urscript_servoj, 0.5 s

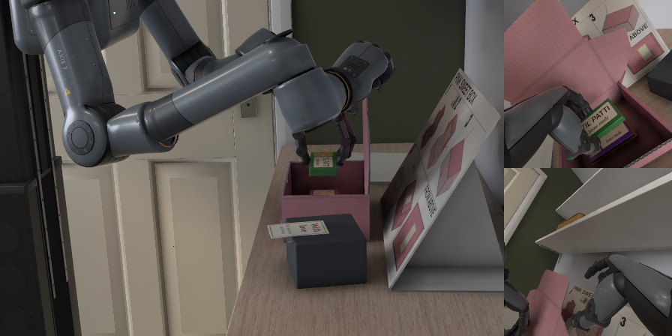R joints 9 12 24 102 96 -79 -45, 559 -215 288, 24 82 -52, 52 34 78, 46, tips 17 3 124, 27 88 125, 6 44 75, -13 40 67. L joints 24 16 -61 104 -6 -85 68, 487 -46 125, 0 0 -100, -100 2 0, 45, tips 17 -17 123, 26 -79 124, 6 -79 124, -15 -78 121. Torso joints 827. Base. Camera 494 -1453 506, -9 96 -27, 100 8 -5
servoj([0.1620, 0.2123, 0.4239, 1.7865, 1.6837, -1.3756, -0.7773]) # right
rq_move(132) # right
set_thumb([0.017, 0.003, 0.124]) # right
set_index([0.027, 0.088, 0.125]) # right
set_middle([0.006, 0.044, 0.075]) # right
set_ring([-0.013, 0.040, 0.067]) # right
servoj([0.4187, 0.2731, -1.0566, 1.8076, -0.1007, -1.4884, 1.1807]) # left
rq_move(134) # left
set_thumb([0.017, -0.017, 0.123]) # left
set_index([0.026, -0.079, 0.124]) # left
set_middle([0.006, -0.079, 0.124]) # left
set_ring([-0.015, -0.078, 0.121]) # left
set_torso([0.827])
set_base([0.000, 0.000, 0.0000])

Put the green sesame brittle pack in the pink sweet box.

servoj([0.3858, 0.2684, -1.0912, 1.6999, -0.1435, -1.3731, 1.2238]) # left
rq_move(174) # left
set_thumb([0.017, -0.026, 0.122]) # left
set_index([0.026, -0.073, 0.124]) # left
set_middle([0.006, -0.076, 0.124]) # left
set_ring([-0.015, -0.076, 0.121]) # left
set_base([0.000, 0.000, -0.0001])
